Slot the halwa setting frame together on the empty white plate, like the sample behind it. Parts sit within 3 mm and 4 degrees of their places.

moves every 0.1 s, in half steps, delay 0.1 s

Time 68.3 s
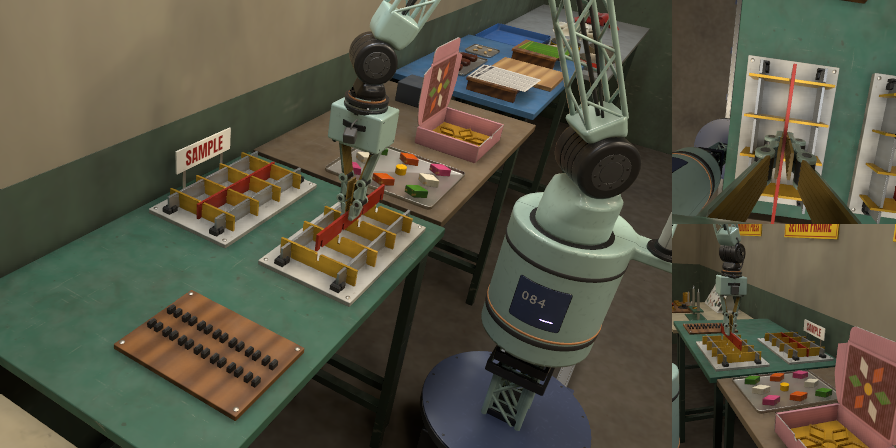C531 R531675560500600501415500552005e592490566

R500500500
hold
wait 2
R498500498
hold
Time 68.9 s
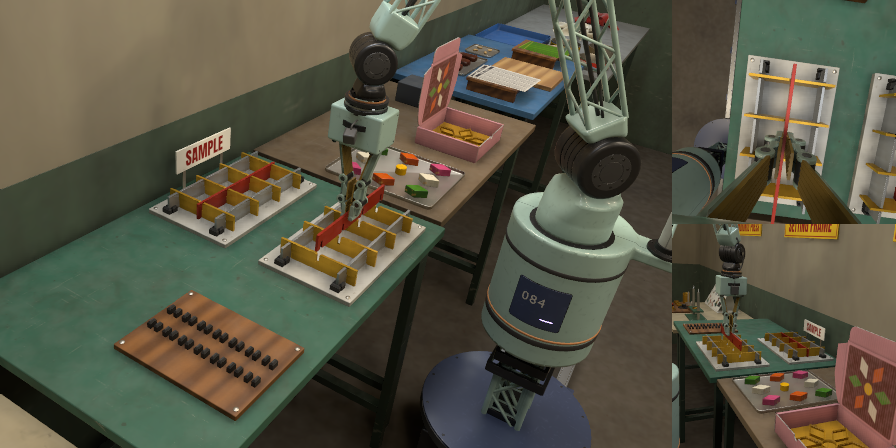C531 R531675560500600501415500552005e592490566

hold
hold
R500510502
R501522504
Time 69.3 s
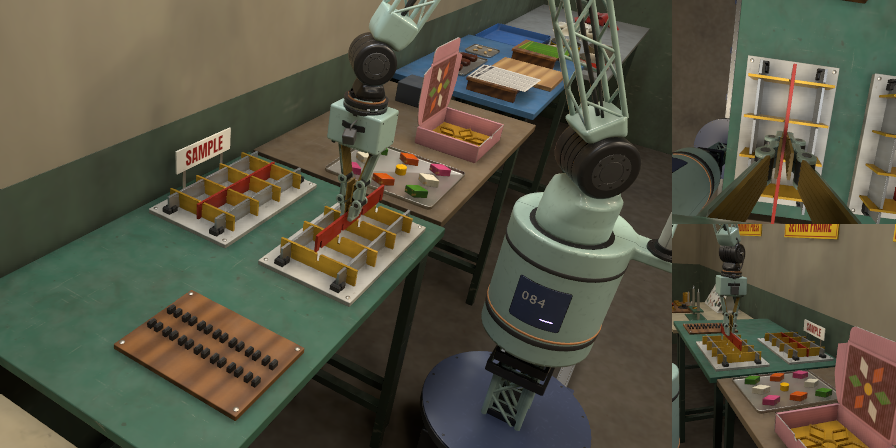C531 R531676560500600501415500552005e592490566

R501532504
R502534502
R500534500
R500534500
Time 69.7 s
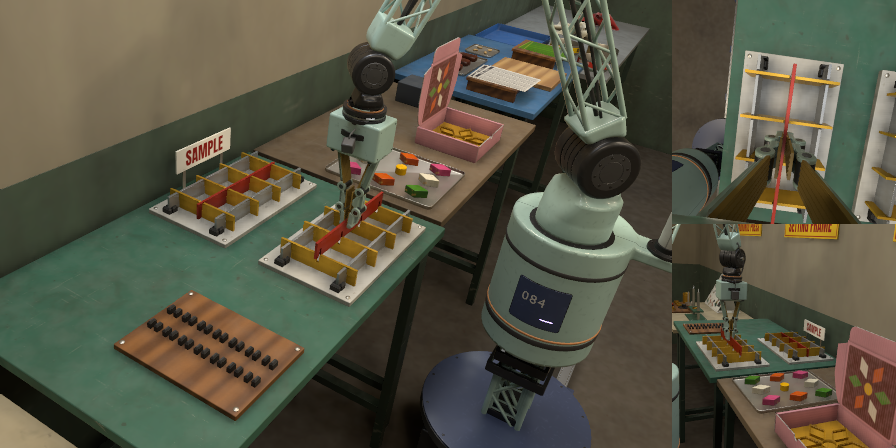C531 R531681560500600500415500552005e587493566

R500530500
R500526500
R500516500
R500508500500500500512
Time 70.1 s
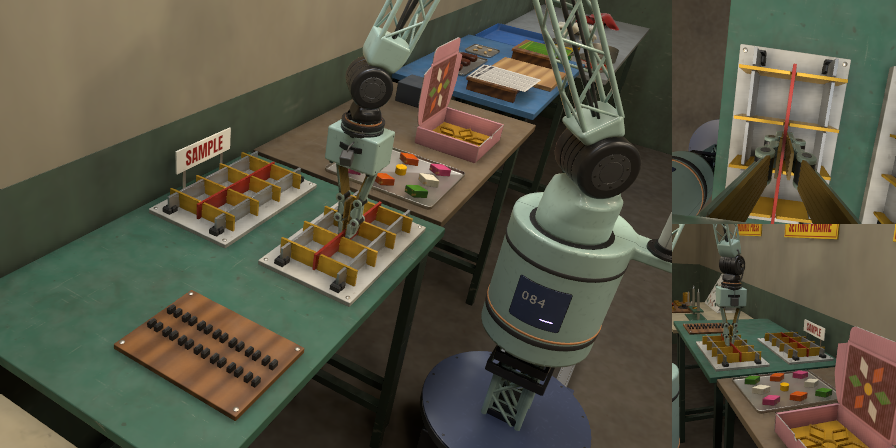C531 R531688560500600500415500552005e580497565

hold
hold
hold
hold
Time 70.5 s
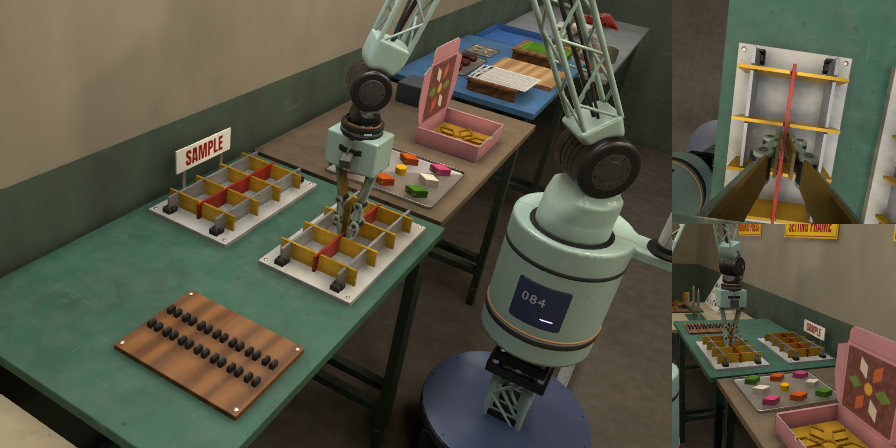C531 R531689560500600500415500552016e580497565

hold
R500496500
R500482500
R500462500500500500540
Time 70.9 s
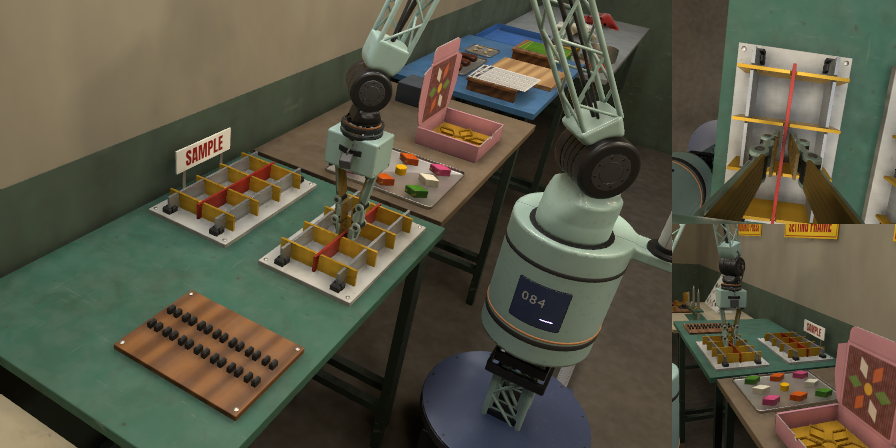C531 R531689560500600500415500552018e580497565

R500432500500500500540
R500406500500500500540
R500394498500500500540
R500398498500500498539
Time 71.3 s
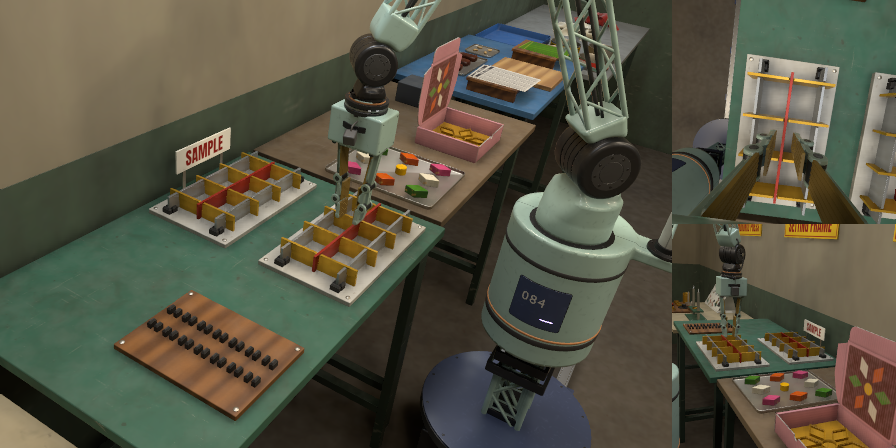C531 R531673560499600500415499552038e592490566

R498416498
R498432500
R500456500
R500472500
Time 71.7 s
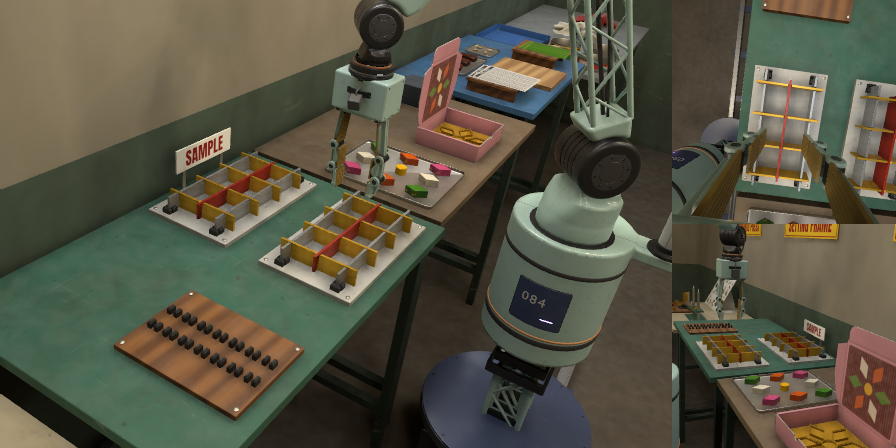C531 R531656560500600500415500552070e609483568

R500488500
hold
R500502500500500500500
hold
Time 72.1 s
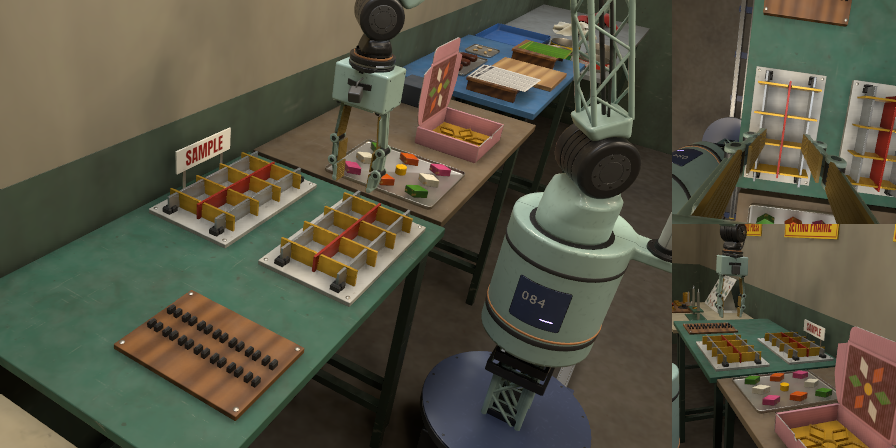C531 R531654560500600500415500552070e610483568

R500500500
hold
hold
hold
